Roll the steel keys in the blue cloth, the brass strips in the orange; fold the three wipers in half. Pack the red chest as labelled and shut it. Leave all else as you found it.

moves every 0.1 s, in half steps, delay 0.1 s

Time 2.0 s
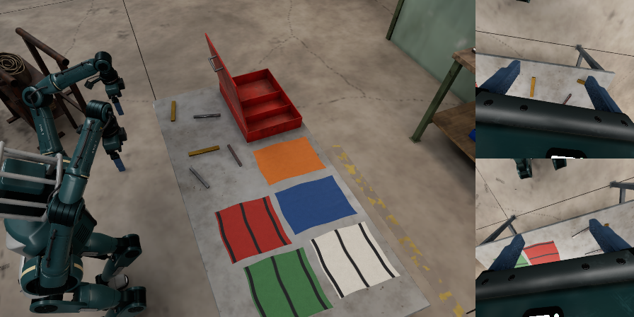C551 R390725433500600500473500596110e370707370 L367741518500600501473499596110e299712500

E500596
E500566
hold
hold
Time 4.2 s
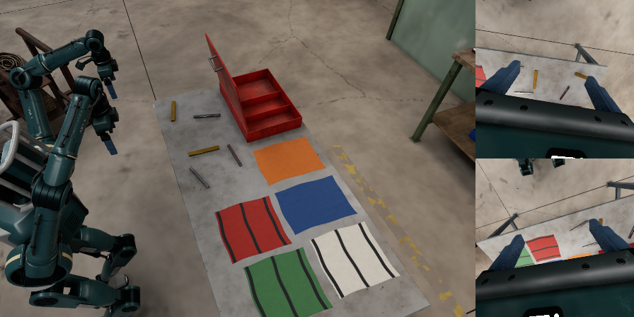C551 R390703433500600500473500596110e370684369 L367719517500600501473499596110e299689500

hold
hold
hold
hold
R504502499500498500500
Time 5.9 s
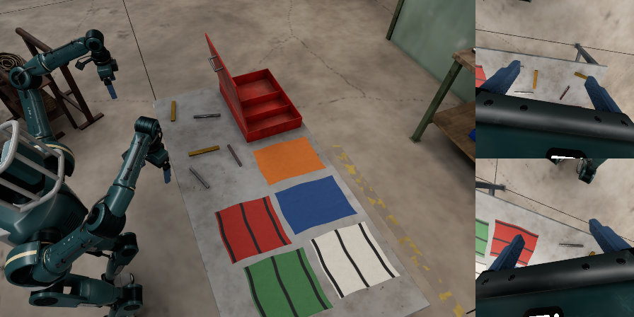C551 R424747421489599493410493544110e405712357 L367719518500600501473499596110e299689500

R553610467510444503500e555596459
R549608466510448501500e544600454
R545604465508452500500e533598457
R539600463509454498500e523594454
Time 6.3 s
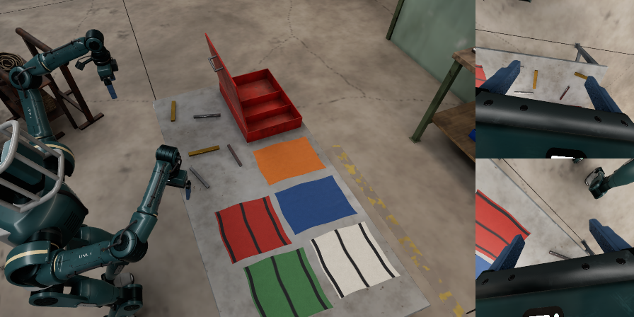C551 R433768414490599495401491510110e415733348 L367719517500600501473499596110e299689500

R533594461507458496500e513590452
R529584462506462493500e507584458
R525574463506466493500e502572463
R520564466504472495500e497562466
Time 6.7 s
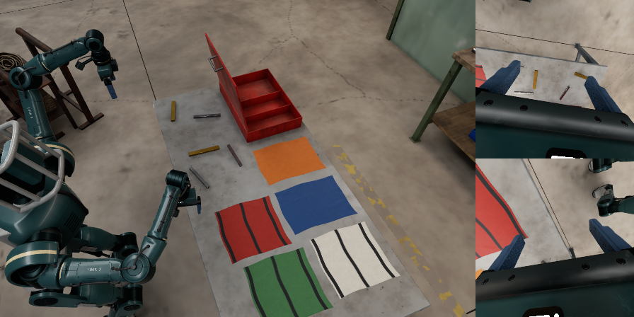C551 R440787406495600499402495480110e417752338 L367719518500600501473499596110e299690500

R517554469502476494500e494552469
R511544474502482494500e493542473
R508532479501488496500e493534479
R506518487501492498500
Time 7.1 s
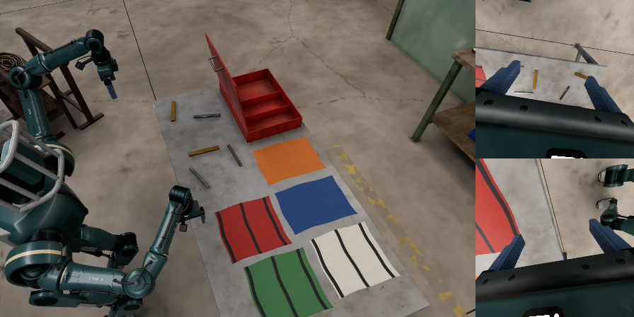C551 R443797400499600500406499466110e415762333 L367719518500600501473499596110e299689500

R502508494
R500502500
hold
R500500500
hold
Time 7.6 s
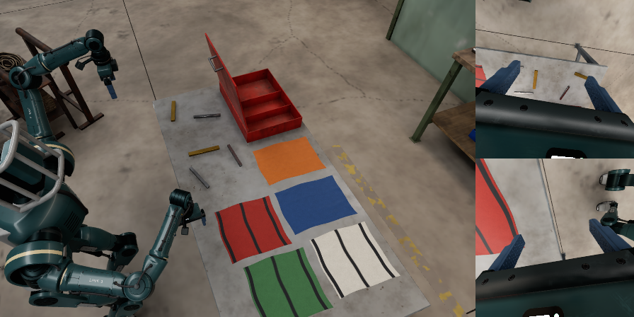C551 R443798399499600500407500464110e415762332 L367719518500600501473499596110e299689500

L499502502
L494506507
L483512518500502500500
L469522529500504500500e472516513
L461534537499506498500e460524516
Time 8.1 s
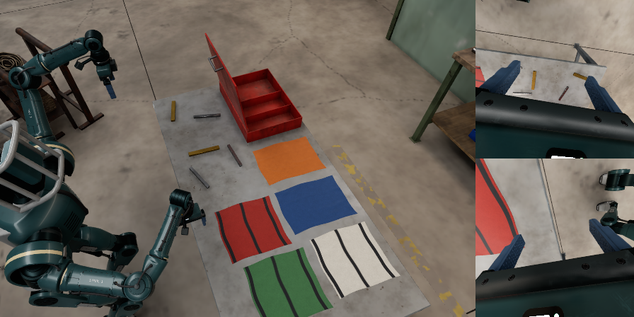C551 R443798399499600500407500464110e415762332 L363723522500600501475499597110e296692502

L453546541499510498500e454536523
L449560544496514499500e451546528
L449574542496518501500e452556532
L455586535496524501500e453566535
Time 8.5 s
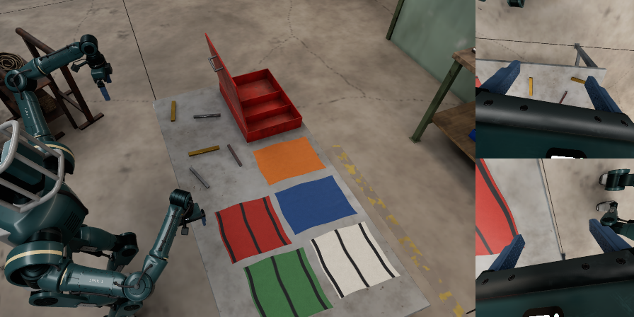C551 R443798399499600500407500464110e415762332 L352737532501600498487503599110e285702508

L466598526494530498500e459574536
L478608511494538498500e467580537
L493614496494548498500e479588538
L508620479494560500500e495592540
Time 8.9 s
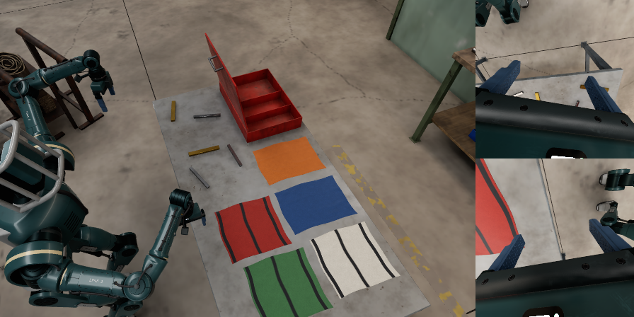C551 R443798399499600500407500464110e415762332 L348761533501600492519507598110e277720516

L523622461494570500500e512590539
L534612445496576499500e525590536
L543598435499580498500e537584533
L547580428501582496500e548566528
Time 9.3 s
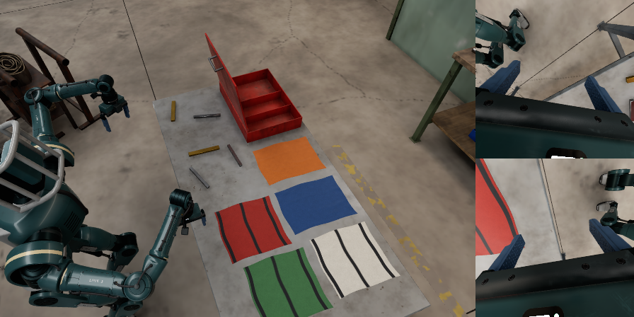C551 R443798399499600500407500464110e415762332 L356785521496600491571509570110e283739524

L547564426504578495500e551554524
L544548429504572493500
L539536434504566493500
L530528442506558493500e545526510
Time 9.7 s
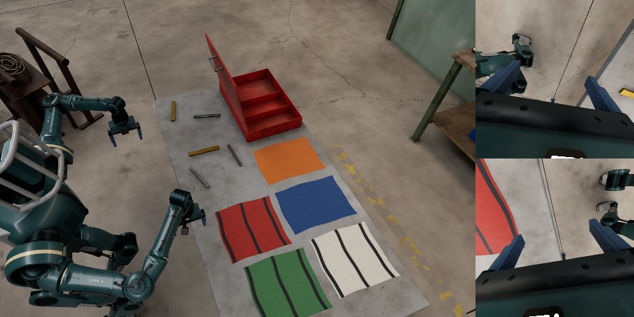C551 R443798399500600500407500464110e415762332 L365795506497600496597503523110e294750528

Re502498501 L525518453506546493500e536514506
L518510465504534495500e528508504
L510506480503520497500e516504502
L503504490502508499500
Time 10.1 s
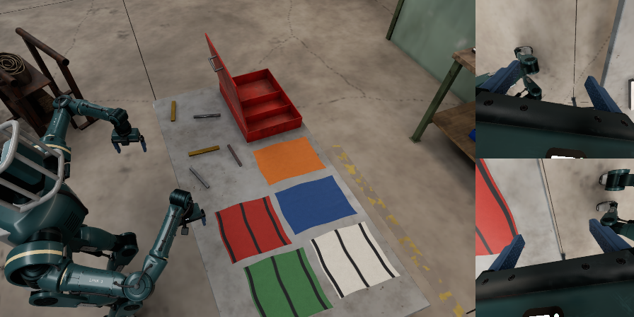C551 R443798399499600500407500464110e415762332 L369798499500600500600500501110e301752529

L501500498500502500500
L500500500
hold
hold
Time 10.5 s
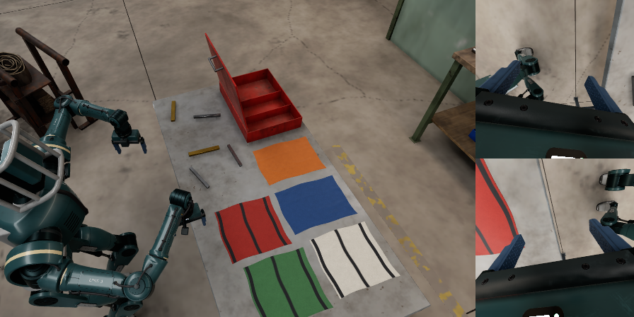C551 R443798399499600500407500464110e415762332 L369798499500600500600500500110e301752529

E500490
E500466
E500437
E500418
E500420
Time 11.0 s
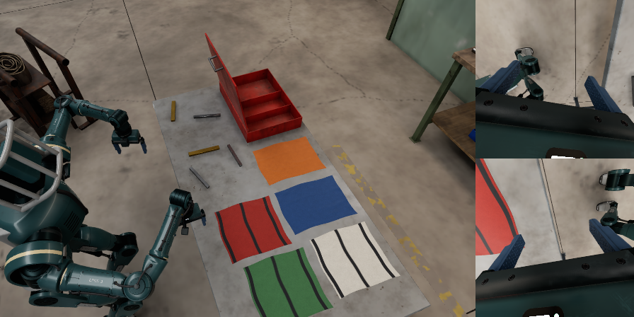C551 R443798399499600500407500464110e415762332 L369798499500600500600500500110e301752529

E500443
hold
hold
hold
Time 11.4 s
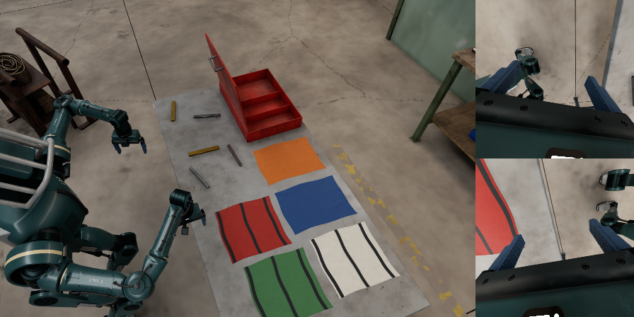C551 R443798399499600500407500464110e415762332 L369798499500600500600500500110e301752529

hold
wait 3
B501501500
B504505501
B508509501
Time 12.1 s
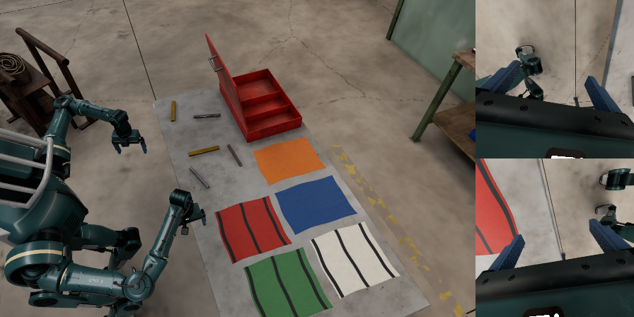C551 R444798400500600500407500464110e416762333 L369798500500600500600500501110e301752530

B511513501
B515516502
B518520503
B520523503
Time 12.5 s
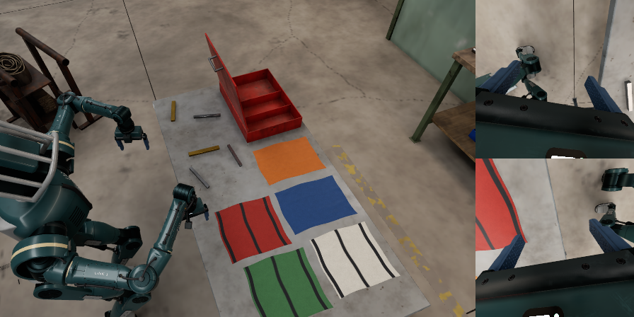C551 R448798409500600500407500464110e420762342 L373798509500600500600500501110e305752539

B523526503
B525529504
B527532504
B529534504
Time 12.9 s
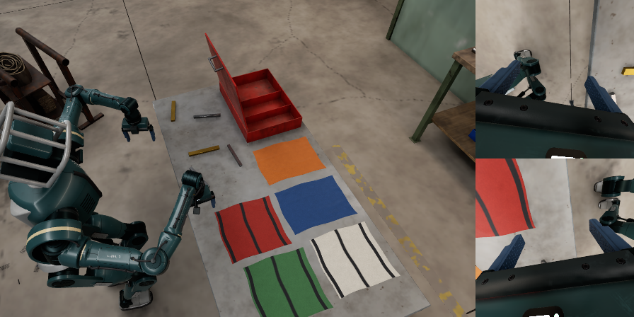C551 R454798424499600500407500463110e428762358 L378798522500600500600500502110e310752554

B531535504
B532536505
B533537505
B533538505
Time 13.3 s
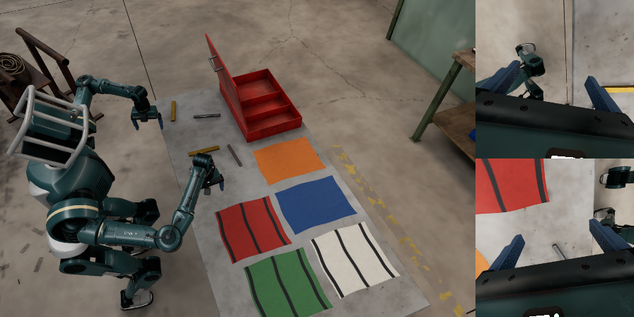C551 R464798447499600500408500461110e438762379 L386798545500600500600500504110e317752573

B533538505
B533537505
B532537504
B531536504
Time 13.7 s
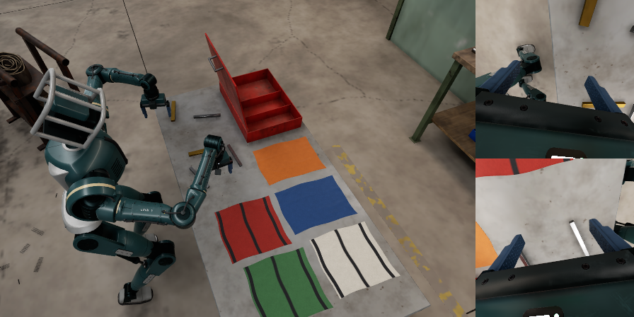C551 R472798467499600500408499460110e448762401 L393798563500600500600500505110e324752593

B530534504
B528532504
B526530504
B523527504
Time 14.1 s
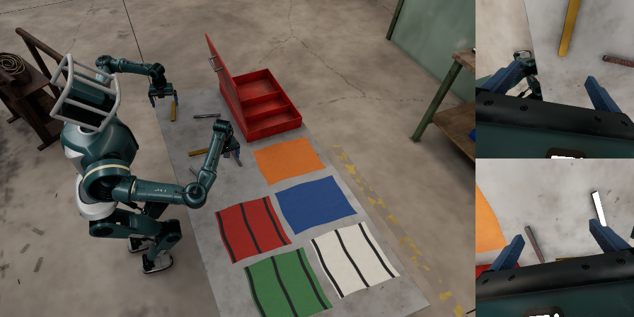C551 R480798489499600500409499459110e456762420 L400798584500600500600500506110e330752610

B521524503
B518521502
B515517502
B512513502
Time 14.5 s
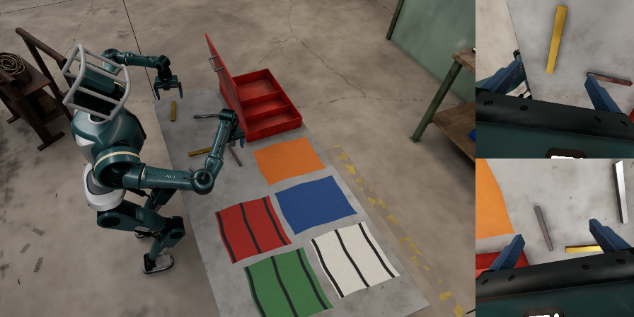C551 R485798502499600500409499458110e461762432 L403798596500600500600500507110e334752622

B509510502
B506507501
hold
hold
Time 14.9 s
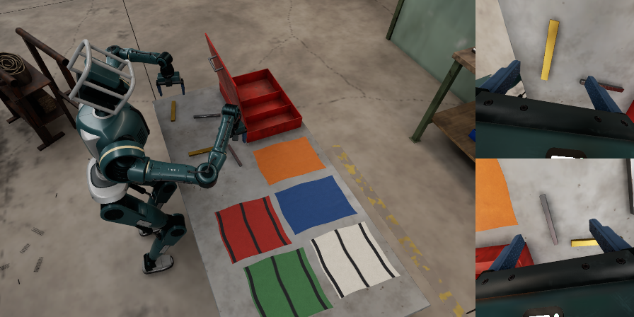C551 R486798506499600500409499458110e463762437 L405798600500600500600500508110e335752626

hold
R502522507500500500484e500498500 L497520497500500500486
R503542516500500500469e501498504 L493544495500500500473
R502550518e499506508 L489552494
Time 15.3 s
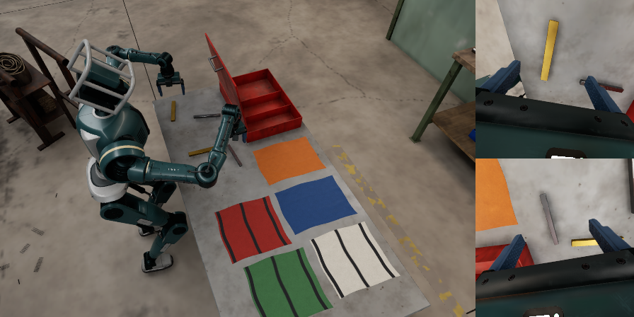C551 R486801507499600500409499458100e463762437 L404801600500600500600500507101e334753625

R503548516500500500468e497518514 L490548492500500500472
R503550516e495522513 L492548493
R503550516501498498470 L492550493500498500476
R503550516 L490550492
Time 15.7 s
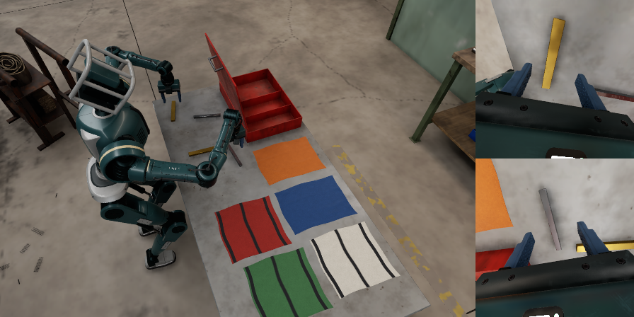C551 R487812510499600500409499458064e462766440 L402812598500600500600500508065e333753625

R501546515 L492544493
R501528509 L495526496
hold
L500500500
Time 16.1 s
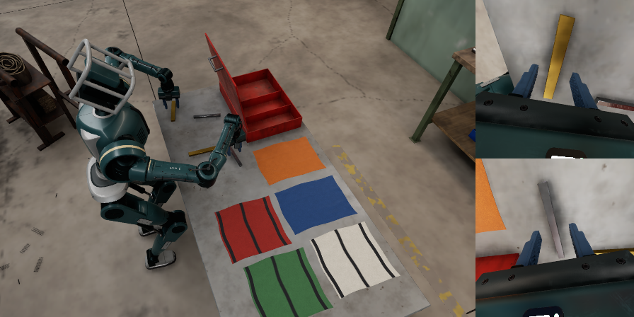C551 R487820513500600500410500457048e461769442 L401820597500600500600500508055e332754625

hold
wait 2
R501500503
L501500503
hold
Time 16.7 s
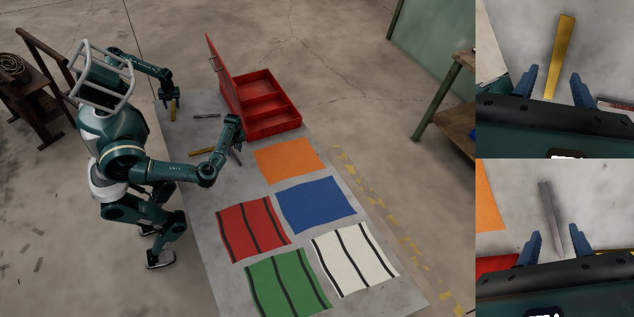C551 R487820513500600500410500457048e461769442 L401820597500600500600500508055e332754625

R500498500
hold
hold
R500520500500500500493 L498520499500500500493
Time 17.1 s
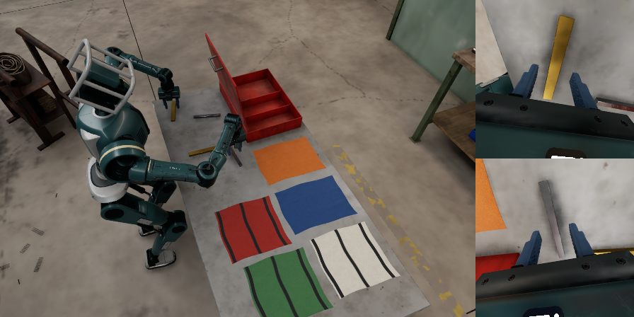C551 R487819513500600500410500457048e461769442 L401820597500600500600500508055e332754625

R499538502500500500486 L498538499500500500485
R499536502 L500536500
R502522501 L500522500
R500512500 L500510500
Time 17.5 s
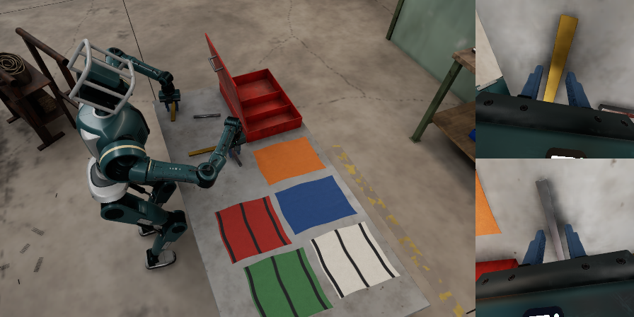C551 R488826514500600500410500457034e460772443 L401826597500600500600500508040e333756625

hold
hold
R500500500500500500466 L500500500500500500460
hold
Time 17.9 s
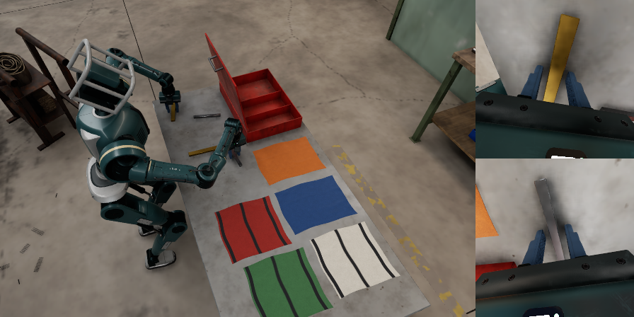C551 R487827514500600500410500457029e460772443 L401827597500600500600500508037e333756625

hold
hold
hold
hold
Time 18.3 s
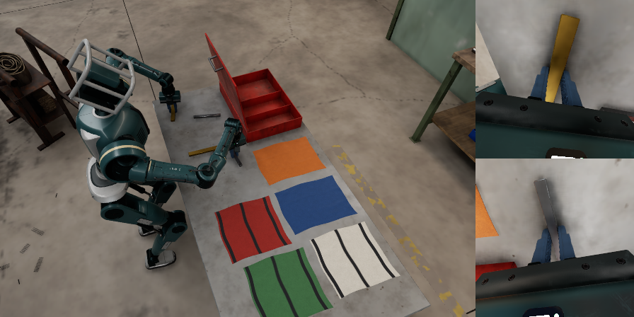C551 R487827514500600500410500457013e460772443 L401827597500600500600500508022e333756625

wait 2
R499482497 L501482498
R498466495 L504466495
R496462494 L506462494
R492470493 L505470493500498500500
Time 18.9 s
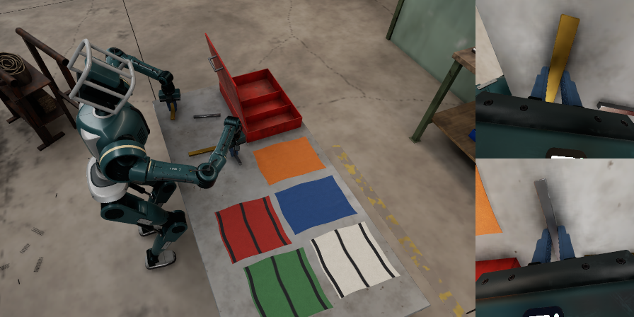C551 R487821512500600500410500457013e461770442 L402821596500600500600500509022e334755625

R492482493500498500500 L508480490501486498500
R491492490500496500500 L510490484500474500500
R488498487500496500500 L513496481500468500500
R486498486499496502500 L517498476500468500500
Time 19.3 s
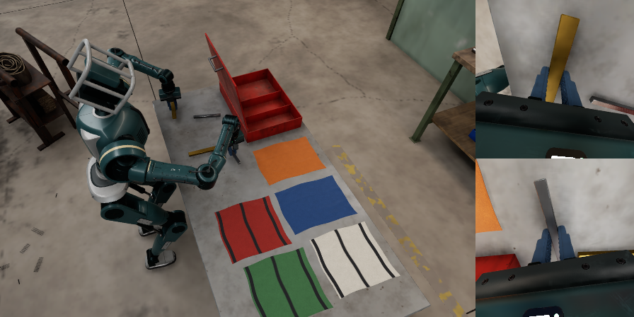C551 R485819511500600500411500455013e461770439 L404819594500600500597500525022e336756625

R481498487499496502500 L519498471500468500500
R480498484500496500500 L522496467500468500500
R479498482500496500500 L525496464500468500500
R479498482500496500500 L527496459500468500500
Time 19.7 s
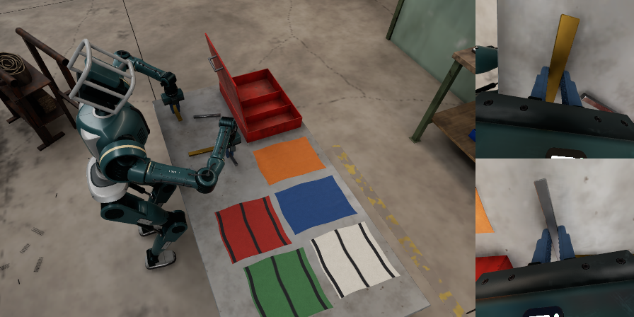C551 R480819507500600500412500452013e461770435 L409819585500600500586500551022e345761626

R476498483500496500500 L530498456500466500500
R475496481500496500500 L531498454500466500500
R473496480500494500500 L532496452500468500500e560522492
R473498480e499496474 L532496450500468500500e564520487
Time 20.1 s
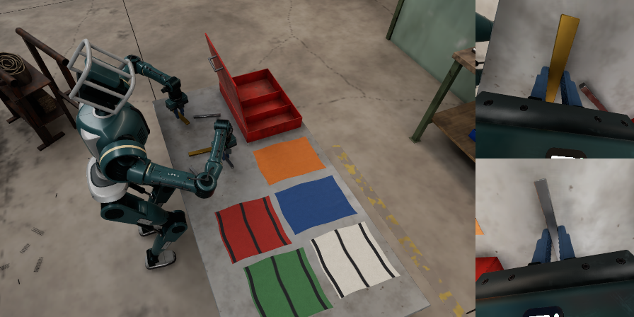C551 R475819503500600500414500449013e460771429 L415819576500600500573500569022e358768624

R471498479499496502500 L535498449500468500500e565524483
R471498479499496502500 L536498447498468499500
R471498479500496500500 L536496447498468499500
R472498477500496500500 L536496447500466500500
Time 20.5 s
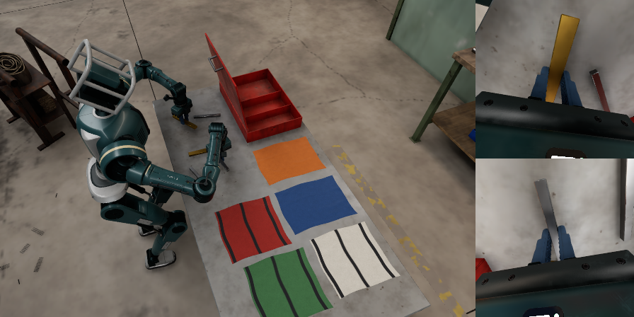C551 R469819498500600500415500447013e459771424 L423819565500600500554500584022e372773619

R473498480500494500500 L536498447500466500500
R473498480 L535498449500468500500
R473498480500496500500 L535498449500468500500
R473498480500496500500 L534498451500468500500
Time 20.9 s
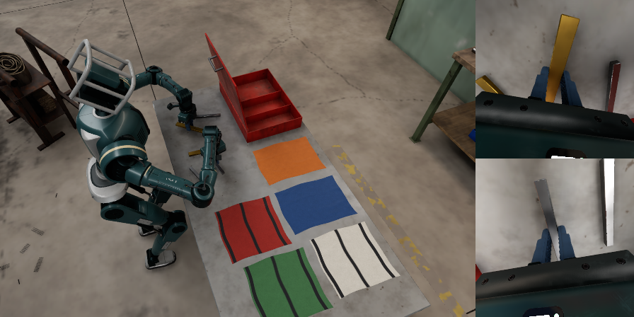C551 R462819493500600500418500443013e457771419 L432819552500600500527500596022e386777611

R475498481499496502500 L532498452500468500500
R476498483499496502500 L529496453500468500500e547494468
R476498483500496500500 L529496455500468500500e543484473
R478498484500496500500 L527496461500466500500e538492471
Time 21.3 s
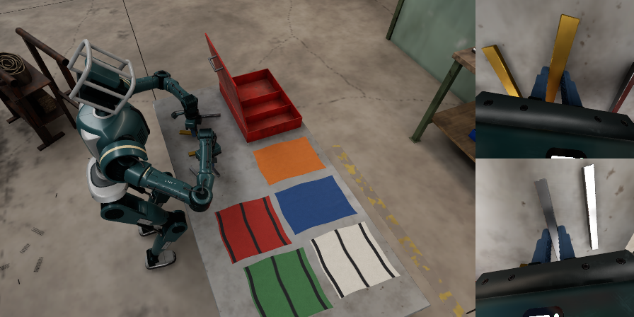C551 R457819489500600500419500441013e456771415 L439819542500600500503500600022e396777603

R479498486500494500500 L523498464500466500500e531502471
R481498487 L522498467500468500500e527504471
R485498488500496500500 L519498471501468498500e523496478
R486500491500496500500 L515498476501470498500e522482485
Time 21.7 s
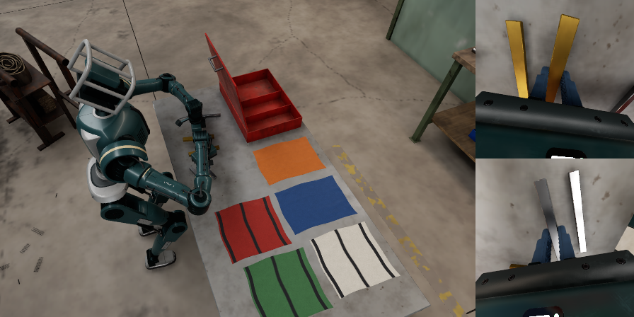C551 R453819487500600500422500438013e455771412 L443819535500600501477499597022e403777597

R488504492 L513502481498482499500e517486489
R490508492 L510506482
R494514494 L507512486500500500500
R493516495 L507516487
